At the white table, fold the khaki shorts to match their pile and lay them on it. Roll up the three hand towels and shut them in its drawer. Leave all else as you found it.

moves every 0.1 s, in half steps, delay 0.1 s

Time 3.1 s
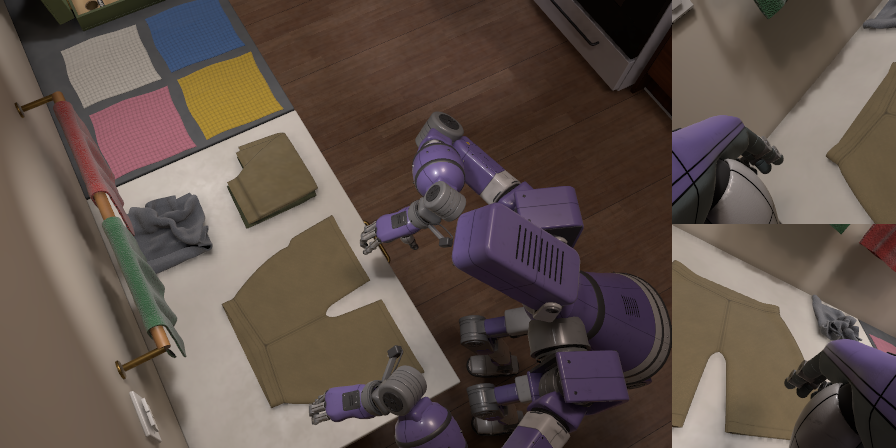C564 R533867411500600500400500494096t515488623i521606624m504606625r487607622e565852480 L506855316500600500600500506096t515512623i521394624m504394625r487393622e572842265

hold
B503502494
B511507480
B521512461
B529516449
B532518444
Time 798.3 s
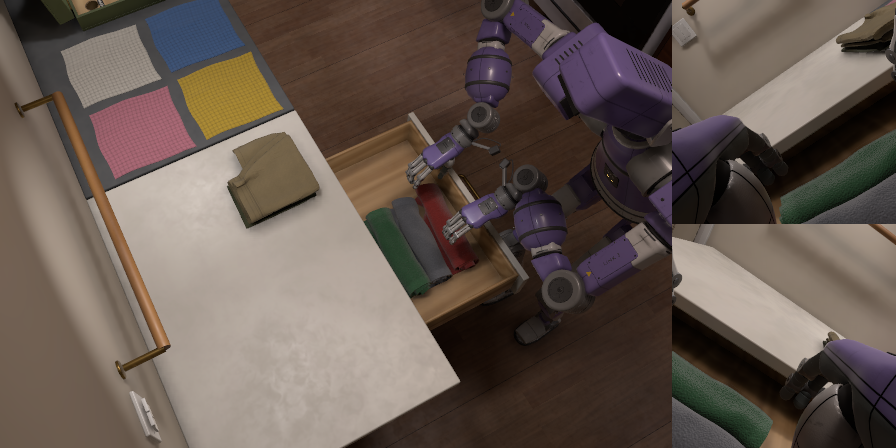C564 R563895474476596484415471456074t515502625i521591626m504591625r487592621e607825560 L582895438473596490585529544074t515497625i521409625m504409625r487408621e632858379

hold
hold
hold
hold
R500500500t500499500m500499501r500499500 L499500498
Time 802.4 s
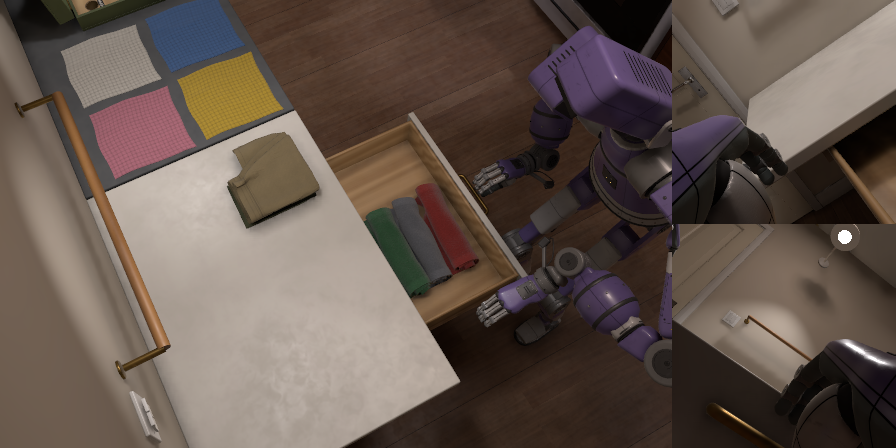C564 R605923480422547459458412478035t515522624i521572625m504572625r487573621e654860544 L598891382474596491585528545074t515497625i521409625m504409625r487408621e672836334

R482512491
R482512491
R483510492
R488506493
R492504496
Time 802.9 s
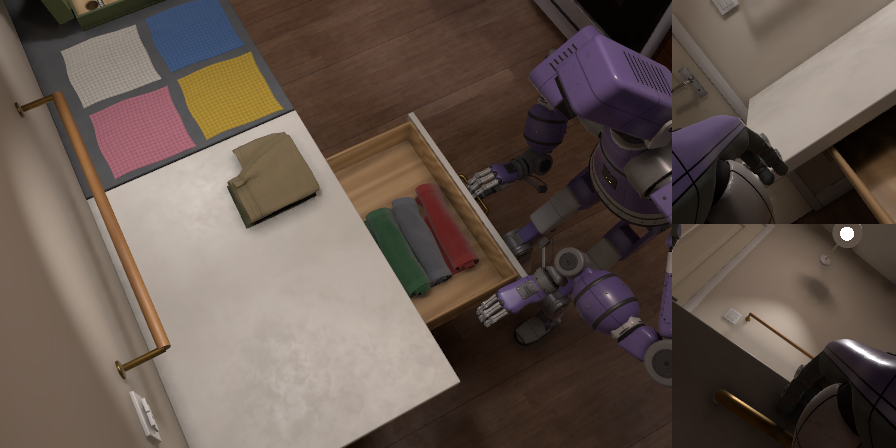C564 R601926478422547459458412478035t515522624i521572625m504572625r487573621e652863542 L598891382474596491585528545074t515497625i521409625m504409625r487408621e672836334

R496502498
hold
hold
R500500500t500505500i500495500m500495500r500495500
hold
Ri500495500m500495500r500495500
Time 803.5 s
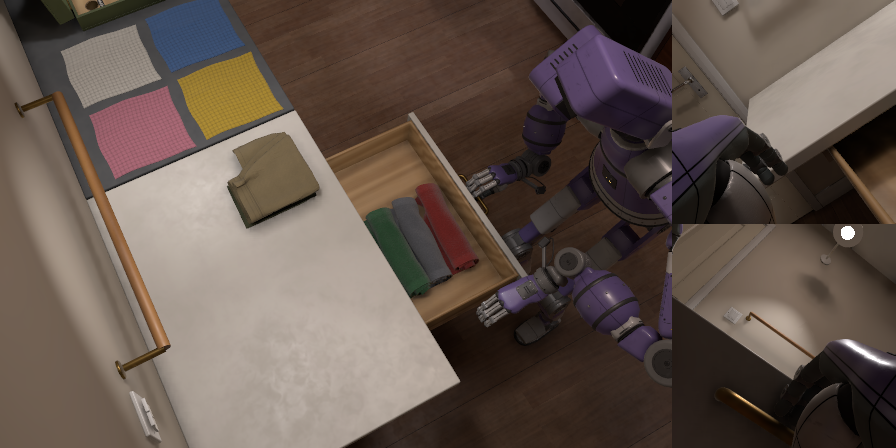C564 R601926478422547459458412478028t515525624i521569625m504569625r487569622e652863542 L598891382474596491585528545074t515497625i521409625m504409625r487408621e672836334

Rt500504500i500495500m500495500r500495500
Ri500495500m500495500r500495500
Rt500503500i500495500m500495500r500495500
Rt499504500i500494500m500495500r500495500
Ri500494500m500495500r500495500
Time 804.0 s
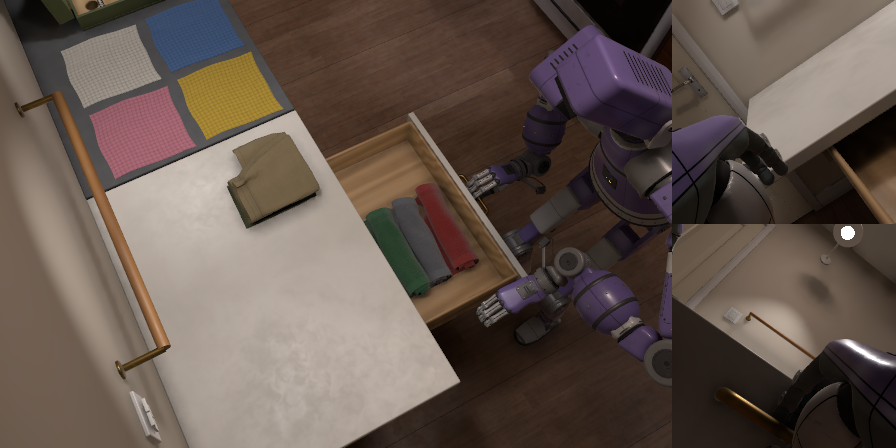C564 R600926478422547459458412478016t515530624i521561626m504561625r487562622e652863542 L598891382474596491585528545074t515497625i521409625m504409625r487408621e672836334

Rt500504500i500494500m500495500r500495500
Rt500504500i500494500m500495500r500495500
Rt500504500i500494500m500495500r500495500
Rt500504500i500494500m500494500r500495500
Rt500504500r500495500
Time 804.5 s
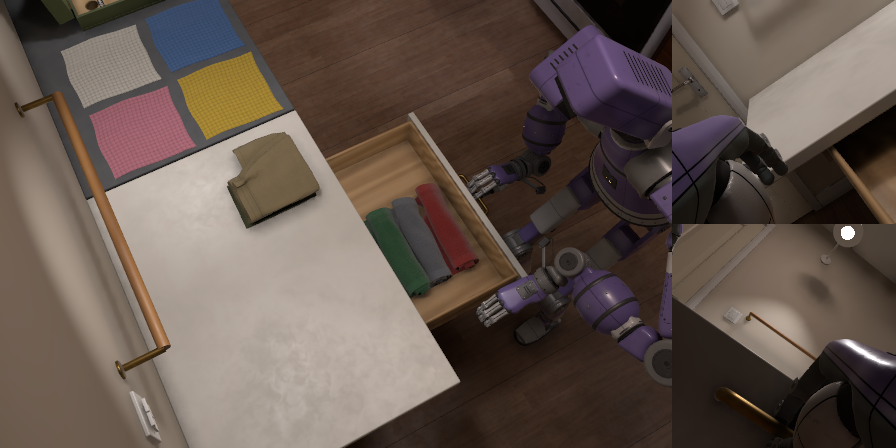C564 R601926478422547459458412478003t515535624i521552626m504553626r487554622e652863542 L598891382474596491585528545074t515497625i521409625m504409625r487408621e672836334

Rt500503499i500497499m500499499r500493500
Rt502514495i499491496m500498498
Rt503525489i499485493m500495496r501495498
Rt504529486i499484492m500494496r502494497
Ri498486493
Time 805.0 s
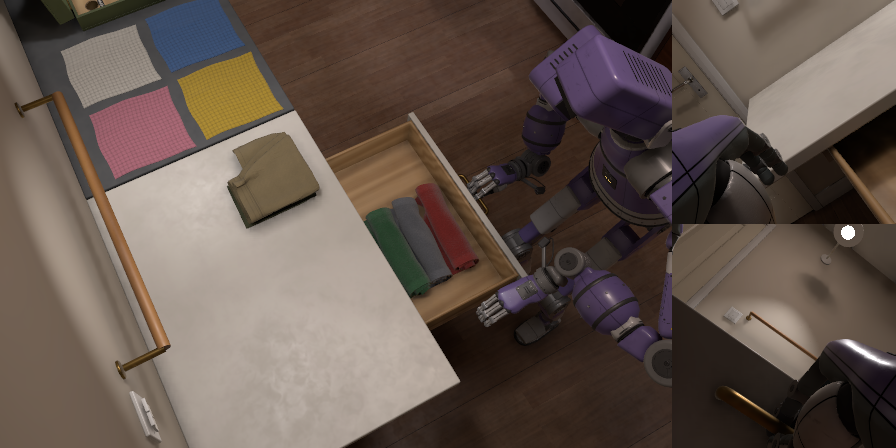C564 R600926478422547459458412478000t516539623i523548625m504548622r488549622e652863541 L598891382474596491585528545074t515497625i521409625m504409625r487408621e672836334

Rt503527487i496485493m501497499
hold
Rt504526488
Ri498484492
R503496501
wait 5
R498496497
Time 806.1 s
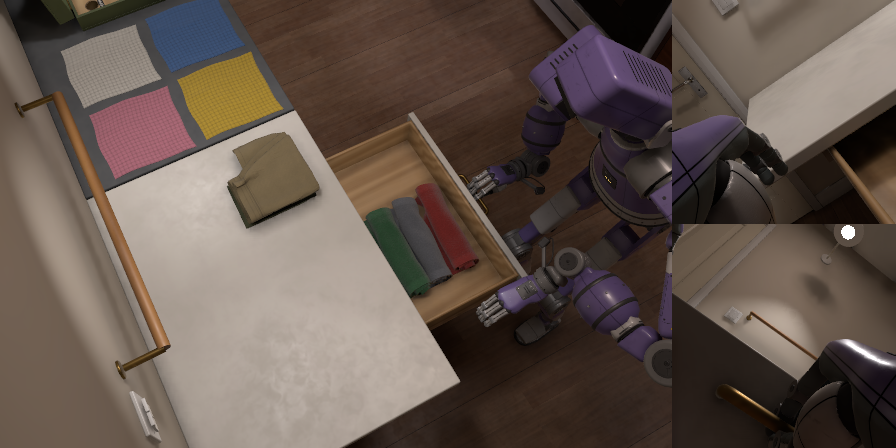C564 R600927477422547459458412478000t515539623i522548625m505547623r488549622e652863541 L598891382474596491585528545074t515497625i521409625m504409625r487408621e672836334

R491496494
R484496491t504527488m500496499
R477496487m500497498
R470494484e497506495
R464492483t504527487i498486493m500497498
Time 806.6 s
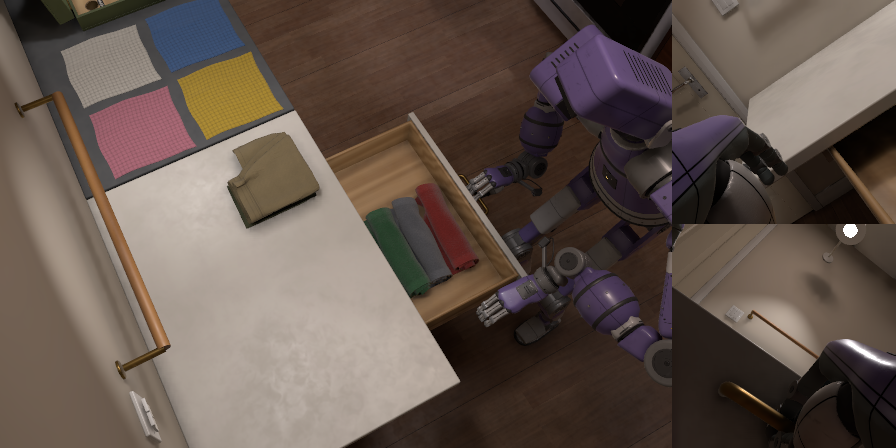C564 R596927475422547459458412478000t514539623i521546624m505546622r489544620e651865540 L599891382474596491585528545074t515497625i521409625m504409625r487408621e672836334

R463492481
R461492481t505528487
R461492481
R461492481
R461492481
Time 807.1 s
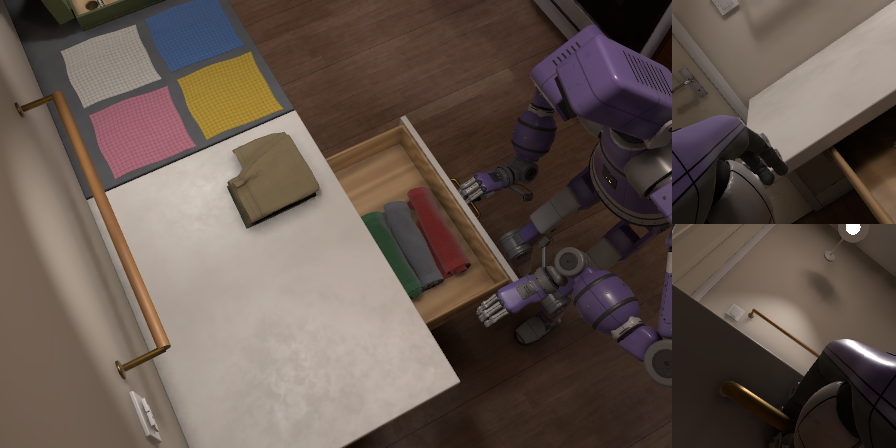C564 R589927471422547458458412478000t513539623i520546624m505546622r489544620e648867538 L598891382474596491585528545074t515497625i521409625m504409625r487408621e672836334

R459492482
R461492481
R461492481
R462492482
R461492481
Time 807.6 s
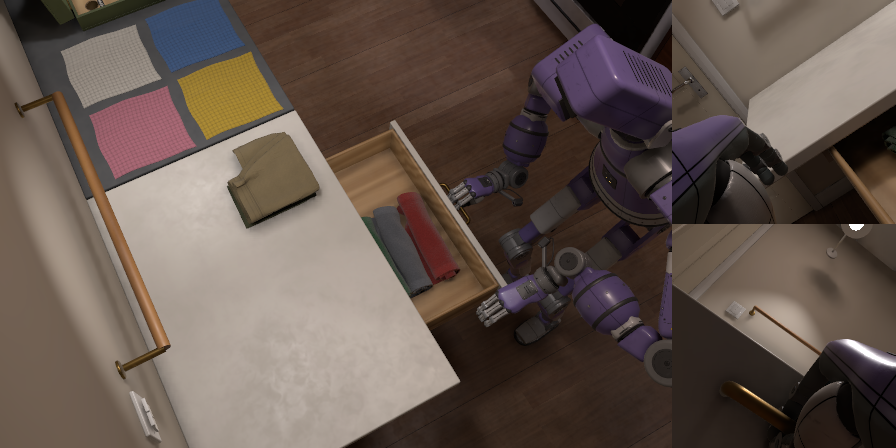C564 R582927467422547458458412478000t513539623i520546624m505546622r489544620e644869536 L599891382474596491585528545074t515497625i521409625m504409625r487408621e672836334

R462492482499502503500
R462492482
R461492481
R459492482
R459492482
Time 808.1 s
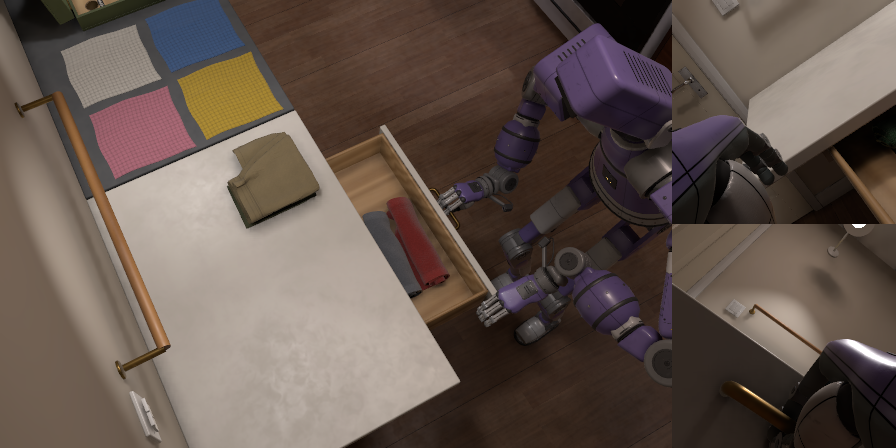C564 R574927463422546458459411478000t513539623i520545623m505546622r489544620e640871533 L599891382474596491585528545074t515497625i521409625m504409625r487408621e672836334

R459492482
R462494482
R462494482
R461492481
R459492482e489508483
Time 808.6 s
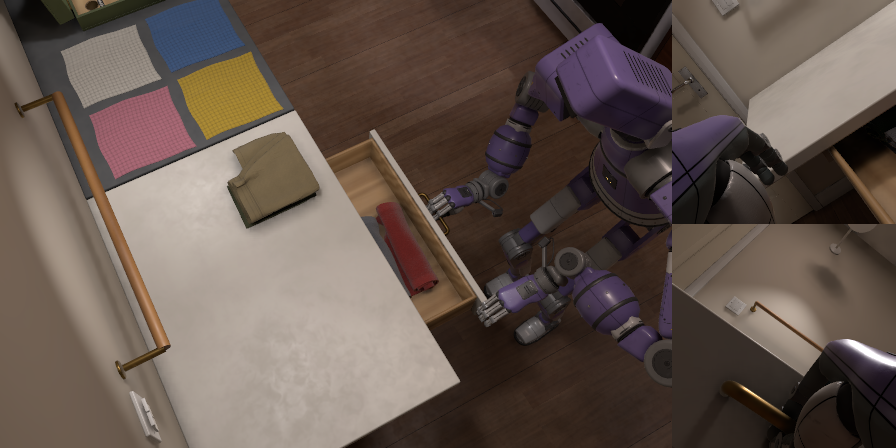C564 R566927459422546459459411478000t513539623i520546623m505546622r489544620e636873530 L599891382474596491585528545074t515497625i521409625m504409625r487408621e672836334

R459494482
R462494482
R462494482
R462494482
R459494482
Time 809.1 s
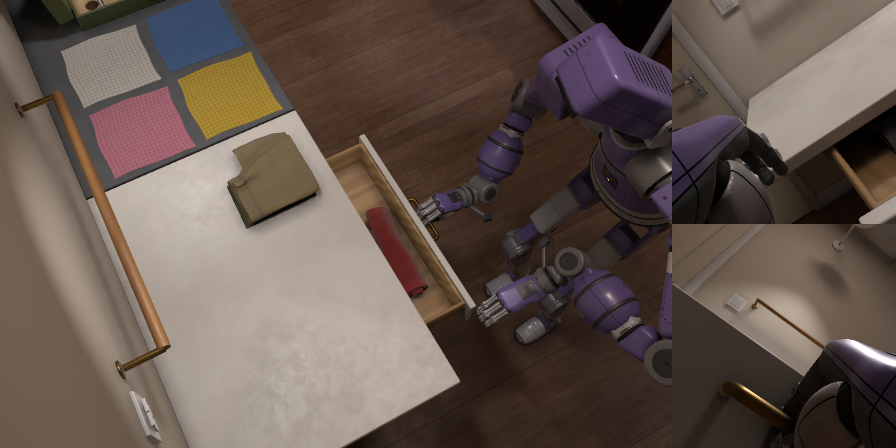C564 R559927455422546459459411478000t513539623i520546624m505546622r489544620e633875525 L599891382474596491585528545074t515497625i521409625m504409625r487408621e672836334

R459494482
R459494482
R462494482
R462494482
R462494482
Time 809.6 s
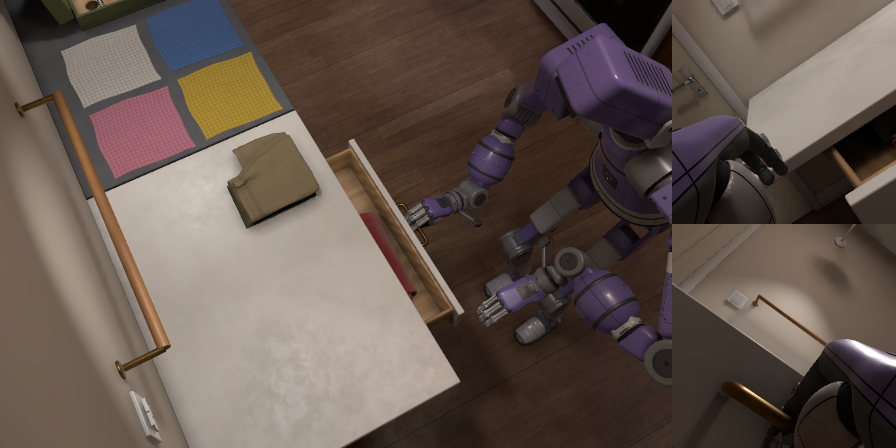C564 R551927451422546458459411478000t513539623i520546624m505546622r489544620e628877521 L599891382474596491585528545074t515497625i521409625m504409625r487408621e672836334

R459494482
R459494482
R460494483
R463494484
R466494485
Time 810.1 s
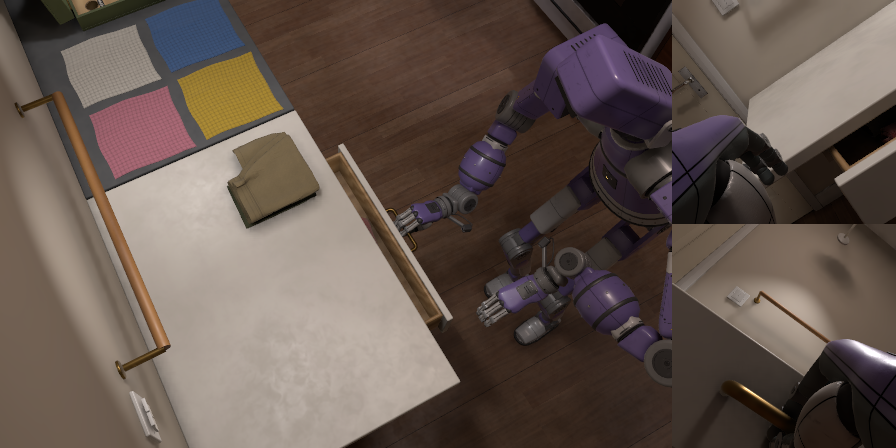C564 R543927447422546458459411478000t513539623i520546624m505546622r489544620e623878516 L599891382474596491585528545074t515497625i521409625m504409625r487408621e672836334

R469494487498502501500
R473494489
R478494493
hold
hold
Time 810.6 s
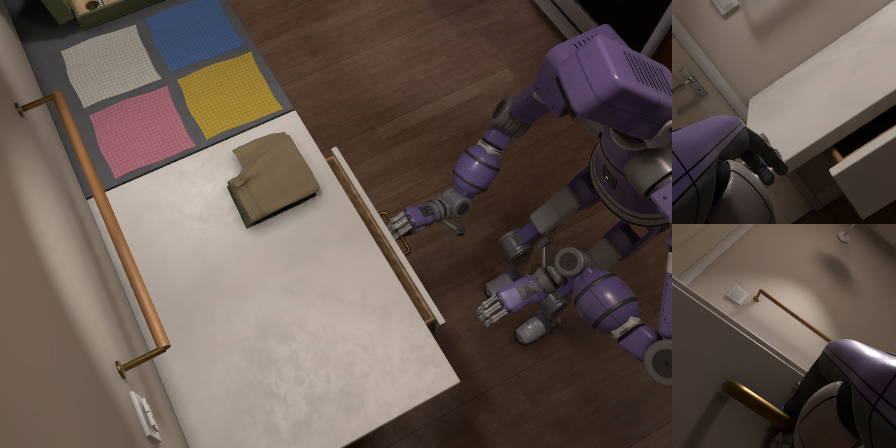C564 R539927445421546458460411479000t513539623i520545623m505546622r489544620e620878513 L599891382474596491585528545074t515497625i521409625m504409625r487408621e672836334

R489494498
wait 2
R486494497
R482494495
R480494492
R478494493
R478494493
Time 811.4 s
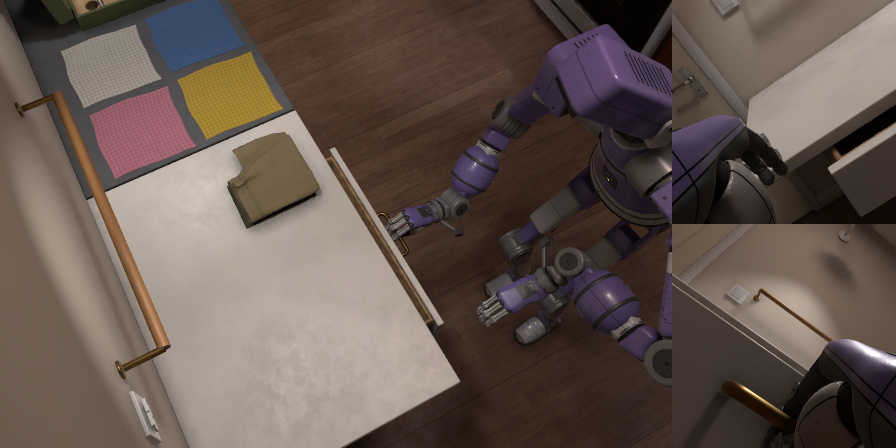C564 R538927444421546458460411479000t513539623i520545623m505546622r489544620e619878512 L599891382474596491585528545074t515497625i521409625m504409625r487408621e672836334

R480494492
R480494492
R481494493
R480494492
R478494493
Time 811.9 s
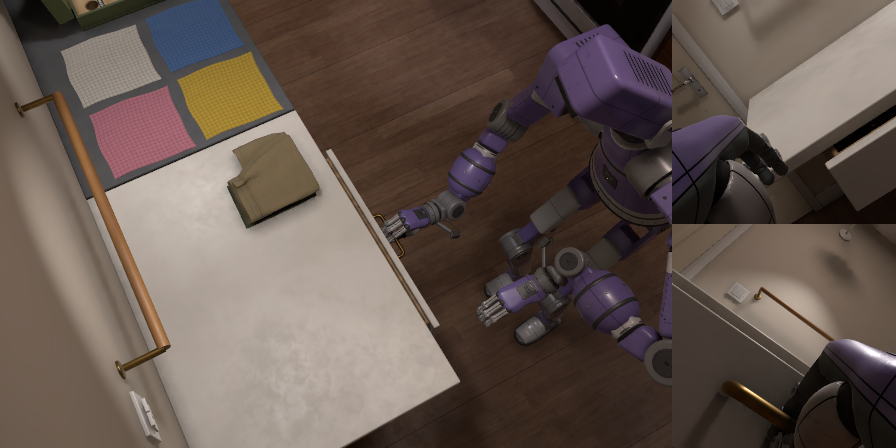C564 R535927442421546458460411479000t513539623i520545623m505546622r489544620e617878510 L599891382474596491585528545074t515497625i521409625m504409625r487408621e672836334

R478494493
R481494493
R481494493
R480494492
R478494493
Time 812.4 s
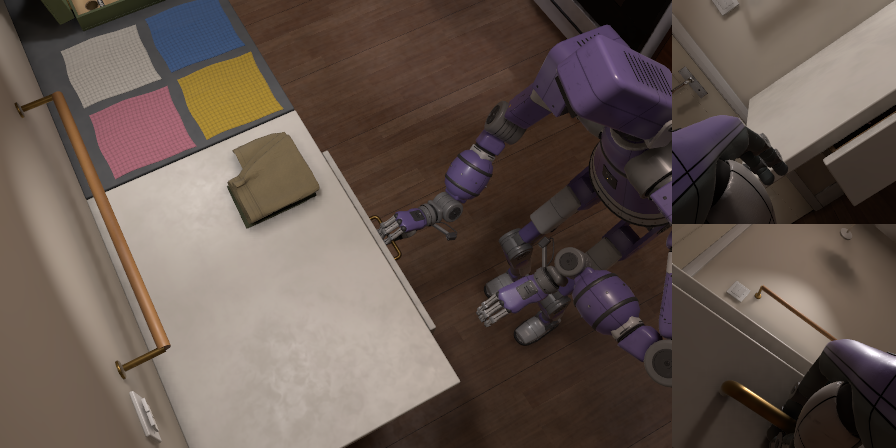C564 R532927441421546459460411479000t513539623i520545623m505546622r489544620e615878508 L599891382474596491585528545074t515497625i521409625m504409625r487408621e672836334

R480494492
R481494493
R481496493
R478496493
R478494493
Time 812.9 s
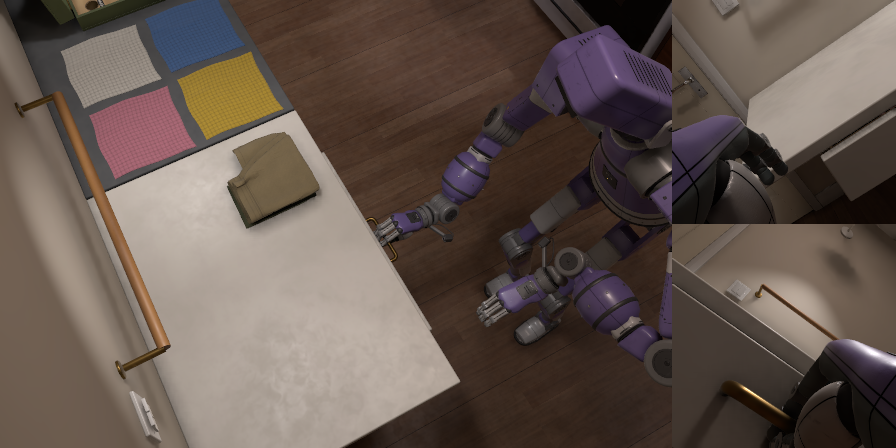C564 R530927440421545458460411479000t513539623i520546624m505546622r489544620e613878505 L599891382474596491585528545074t515497625i521409625m504409625r487408621e672836334

R480494492
R481496493
R481496493
R480496492
R478496493
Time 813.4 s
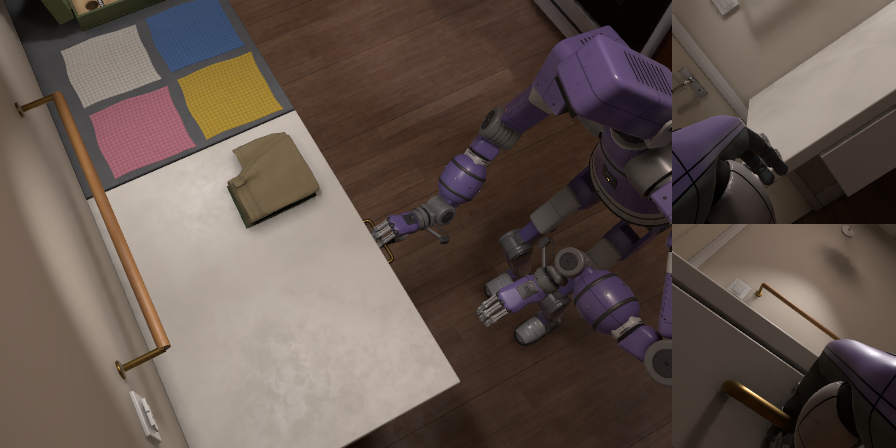C564 R528927438421545458460411479000t513540623i520546624m505547622r489544620e611878503 L599891382474596491585528545074t515497625i521409625m504409625r487408621e672836334

R480494492
R481496493
R481496493
R481496493
R477496491
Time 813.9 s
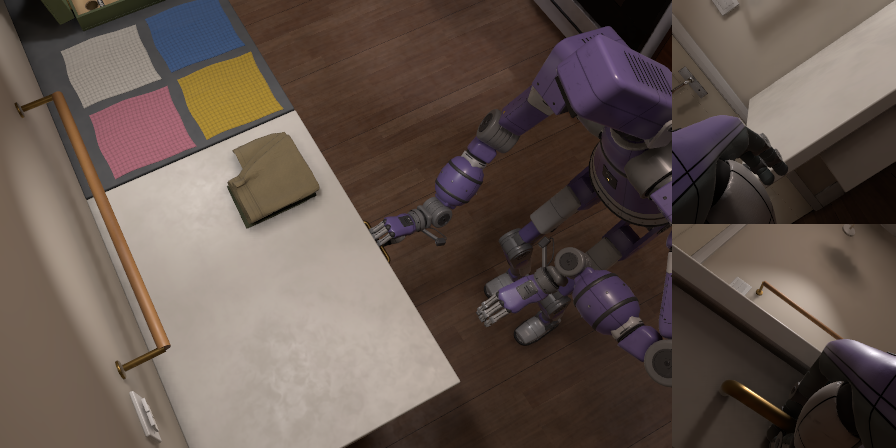C564 R525927437421545458460411479000t513539623i520545623m505546622r489544620e609877501 L599891382474596491585528545074t515497625i521409625m504409625r487408621e672836334

R499502498500500500500
R500502500
Ri500486493
hold
hold
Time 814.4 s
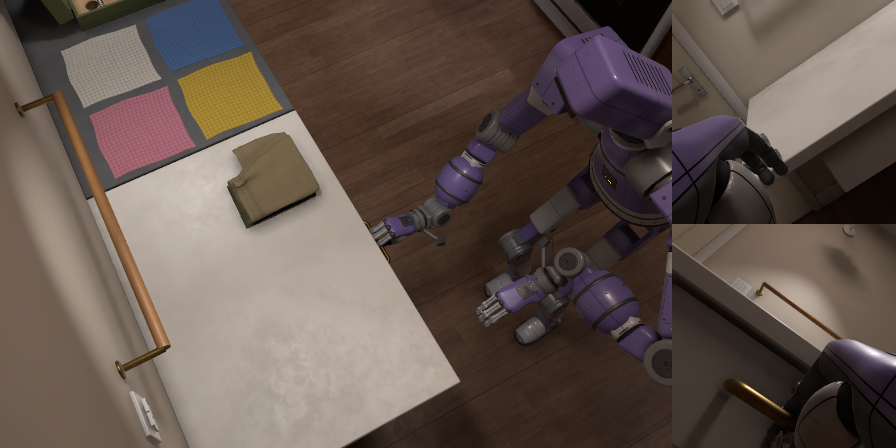C564 R526928437421545458460411479000t513541623i520546624m505547623r489544620e610877501 L598891382474596491585528545074t515497625i521409625m504409625r487408621e672836334

hold
R500496500r499501500
R501494502t504513496i501500500m499508503r498512504
R504494502t502479504i502530505m499534506r497538506
R508492504t501454502i501551503m499553503r497549504
R505490504t501451500i502549501m500548502r500548498
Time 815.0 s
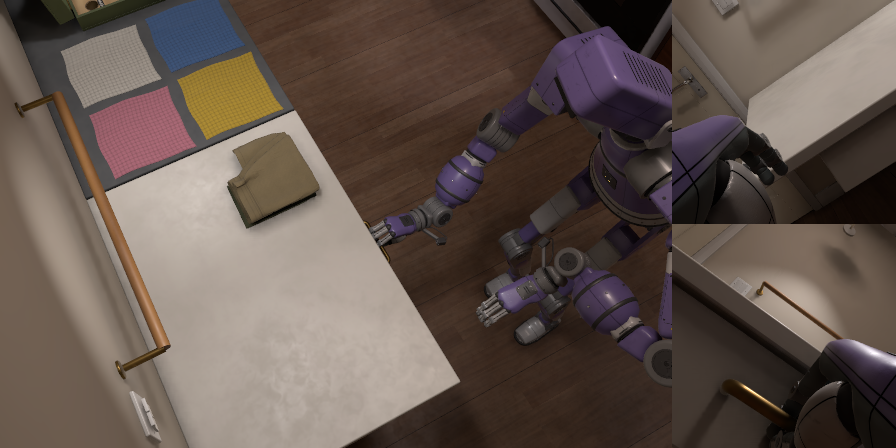C564 R527928438421546458459411479010t514533625i521556627m504560625r487563624e612878504 L598891382474596491585528545074t515497625i521409625m504409625r487408621e672836334

R493486497t501466496i500543496m500540498r500538495
R484486491t501486497i500543489m500531496r502529494
R482486491t501496499i499541487m500532494r502524493
Ri499537487m500530494r502520493
R476486490i500530488m500525494r502514495
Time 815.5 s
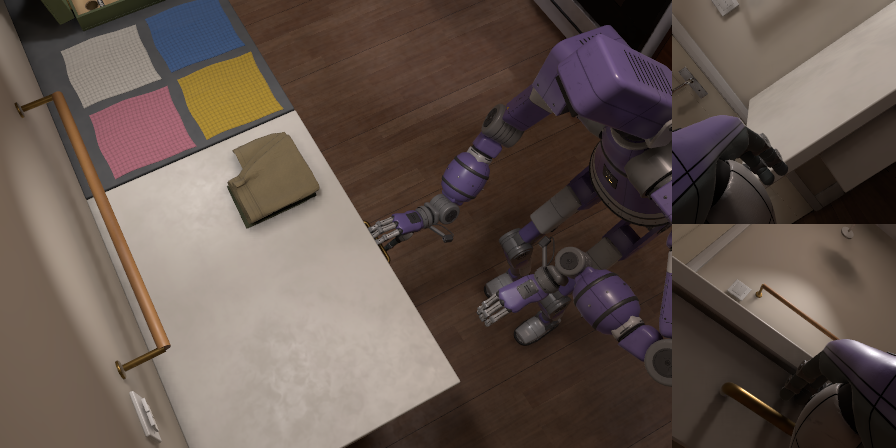C564 R531928440421545458460411479096t515489624i520601625m504603624r488610619e613878506 L599891382474596491585528545074t515497625i521409625m504409625r487408621e672836334

R476484490m500521495r501509497
R476482490m500519496r500507498
R479480490i501512493r500507498
R483478492i501510494m499517498r499505498
R489476495i501509494m499517498r499504498
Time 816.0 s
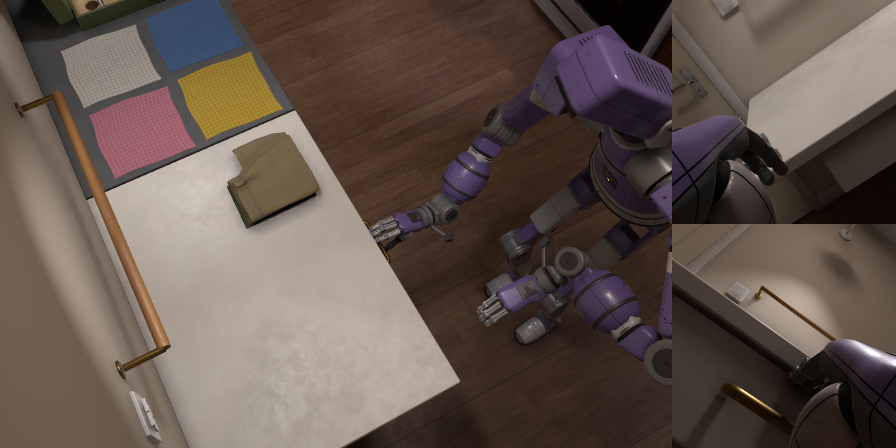C564 R531928440421545458460411479096t515490624i520611622m505606623r489610620e614878507 L598891382474596491585528545074t515497625i521409625m504409625r487408621e672836334

R494474499i501509495m499518498
R502472503i501509495r499505498
R512470507i501509495r499505499
R521466513m499517496r499504499
R527464515i501511495r499499501
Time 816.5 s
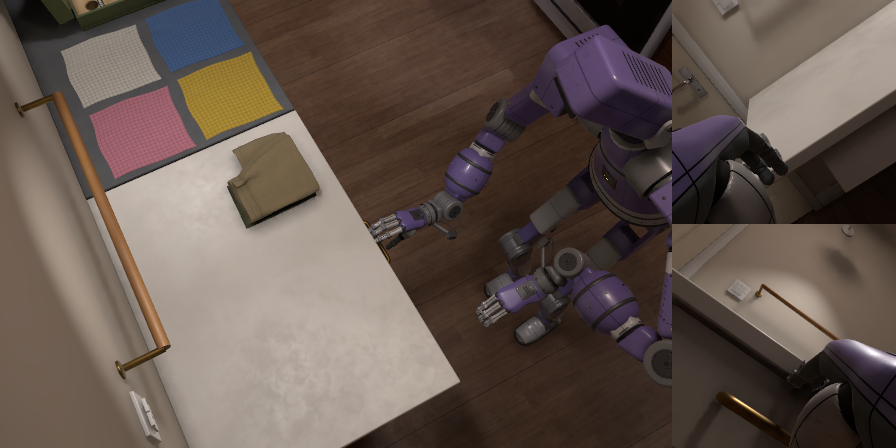C564 R535922442421545459459411479096t515490624i521612622m504615624r488612619e617877513 L598891382474596491585528545074t515497625i521409625m504409625r487408621e672836334

R537478519i500496502m499505498r500494502
R539480522i500492503m500488502r500494502
R542476523i500492503m501484503r500495501
R544474523m501487502e539490541
R544476523r500499500
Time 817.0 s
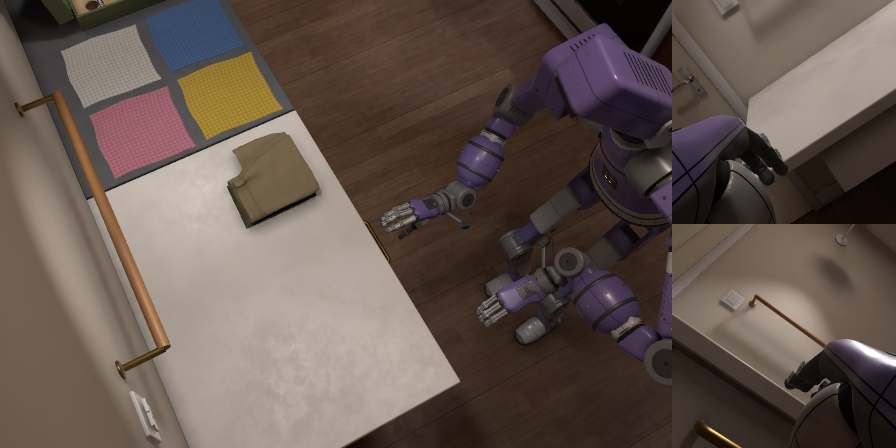C564 R544917447421546458459411479096t515490624i521602625m504608625r487605621e626875525 L598891382474596491585528545074t515497625i521409625m504409625r487408621e672836334

R542476523
R542474523
R541476521
R535480520
R528482517
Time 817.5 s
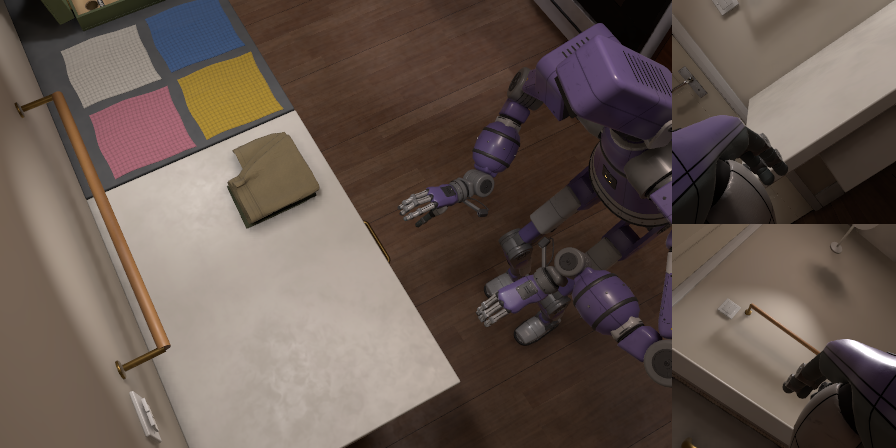C564 R556910453421546459459411479096t515490624i521601626m504605625r487605621e634870534 L599891382474596491585528545074t515497625i521409625m504409625r487408621e672836334

R523486513
R518490509
R512494507
R507496503
hold
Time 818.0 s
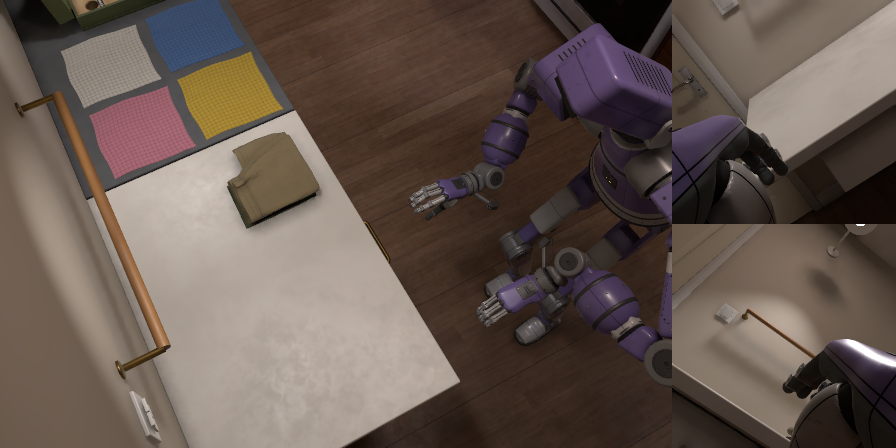C564 R561907456421546458460411479096t515490624i521601626m504605625r487605621e636868538 L598891382474596491585528545074t515497625i521409625m504409625r487408621e672836334

hold
hold
hold
hold
hold
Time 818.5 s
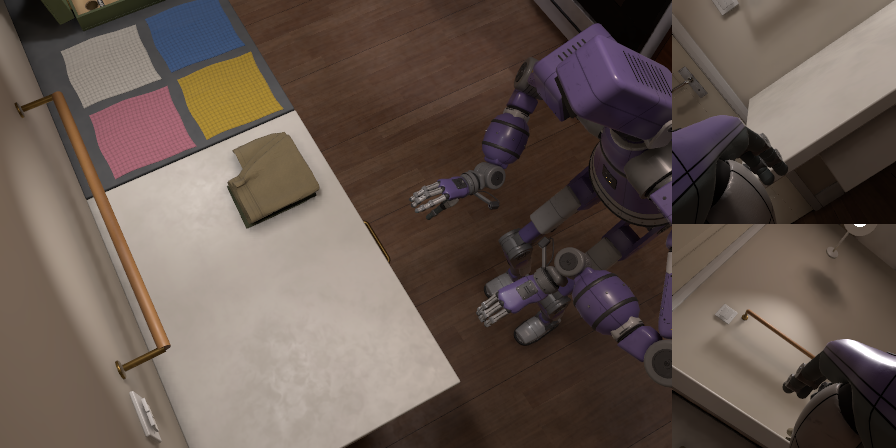C564 R561907456421545458460411479096t515490624i521601626m504605625r487605621e636868538 L598891382474596491585528545074t515497625i521409625m504409625r487408621e672836334

hold
hold
hold
hold
hold
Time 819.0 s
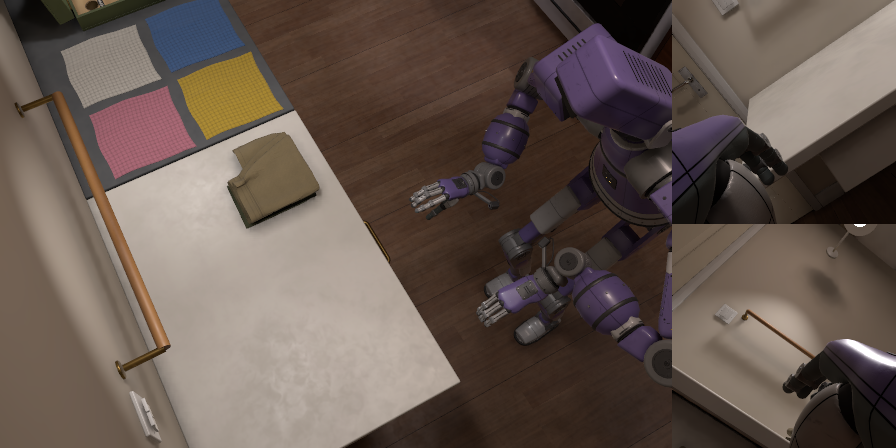C564 R561907456421545458460411479096t515490624i521601626m504605625r487605621e636868538 L598891382474596491585528545074t515497625i521409625m504409625r487408621e672836334

done
